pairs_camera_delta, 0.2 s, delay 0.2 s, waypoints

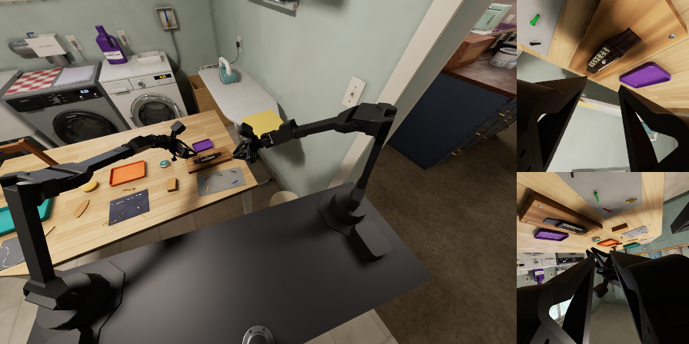R -105 -77 760, -86 29 42, -2 81 -59, 20. L -321 -100 845, 49 9 87, -72 -51 47, 40. Camera 701, 0 -63 -78

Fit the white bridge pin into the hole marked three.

done
